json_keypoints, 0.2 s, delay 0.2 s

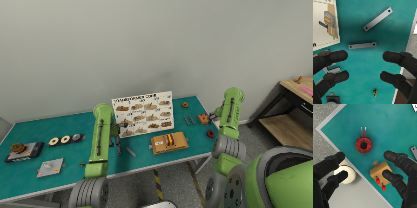R 490 -515 151, 0 0 -100, 58 82 1, 62, tips 18 -39 147, 18 39 147, -18 39 147, -18 -39 146. L 515 146 149, 0 0 -100, -100 0 0, 50, tips 18 33 132, 18 -33 132, -18 -33 132, -18 33 132. Base. Head -12 46. Camera 115 -20 828, 68 -14 -72, -21 -98 0
{"right": {"points": [489.2, -515.7, 271.0, 465.8, -548.7, 150.8, 513.3, -481.7, 151.2], "thumb": [18.4, -39.4, 146.8], "index": [18.4, 38.7, 146.8], "middle": [-18.4, 38.7, 146.8], "ring": [-18.4, -38.7, 146.4]}, "left": {"points": [514.7, 145.4, 268.5, 479.5, 145.8, 148.6, 549.8, 145.8, 148.5], "thumb": [18.4, 33.2, 132.3], "index": [18.4, -33.1, 131.7], "middle": [-18.4, -33.1, 131.7], "ring": [-18.4, 33.2, 131.9]}, "base": [0.0, 0.0, 0.000], "head": [-0.209, 0.801]}

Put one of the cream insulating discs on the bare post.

{"right": {"points": [486.2, -514.8, 256.2, 462.7, -548.1, 136.0, 510.7, -480.6, 136.4], "thumb": [18.4, -39.3, 146.8], "index": [18.4, 39.1, 146.8], "middle": [-18.4, 39.1, 146.8], "ring": [-18.4, -39.2, 146.6]}, "left": {"points": [512.5, 146.6, 269.5, 477.2, 146.8, 149.5, 548.0, 146.9, 149.6], "thumb": [18.4, 33.3, 132.6], "index": [18.4, -33.6, 132.0], "middle": [-18.4, -33.6, 132.0], "ring": [-18.4, 33.5, 132.0]}, "base": [0.1, -0.1, 0.000]}
